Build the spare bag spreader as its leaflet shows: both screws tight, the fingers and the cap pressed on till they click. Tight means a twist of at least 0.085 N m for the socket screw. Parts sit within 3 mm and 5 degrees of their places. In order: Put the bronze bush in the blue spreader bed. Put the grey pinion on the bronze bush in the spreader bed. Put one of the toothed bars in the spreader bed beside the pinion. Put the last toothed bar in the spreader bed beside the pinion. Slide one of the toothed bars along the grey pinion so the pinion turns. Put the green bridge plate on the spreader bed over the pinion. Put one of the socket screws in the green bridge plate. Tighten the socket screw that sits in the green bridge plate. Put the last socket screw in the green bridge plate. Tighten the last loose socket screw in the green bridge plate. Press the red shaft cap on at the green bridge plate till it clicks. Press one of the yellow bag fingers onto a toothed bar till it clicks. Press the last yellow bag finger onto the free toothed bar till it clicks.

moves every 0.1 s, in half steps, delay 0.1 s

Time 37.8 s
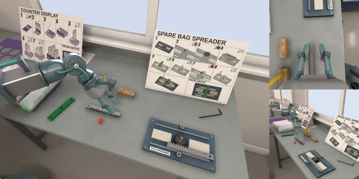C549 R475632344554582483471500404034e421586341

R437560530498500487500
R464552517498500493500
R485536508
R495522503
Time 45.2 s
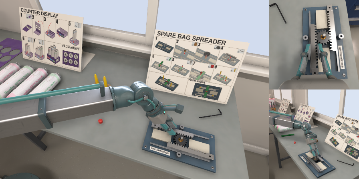C549 R542645324560578481471500404021e484598326

hold
hold
R497500500
R487500502
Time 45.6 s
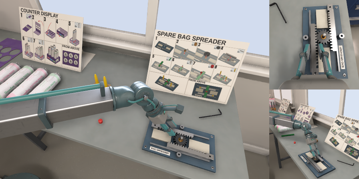C549 R542645324560578482471500404027e485599326

R476500506
R461498512
R451498514
R450498515
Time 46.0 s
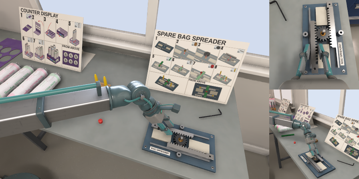C549 R537645325560578482471500404027e480598327

R457498513
R472498508
hold
hold
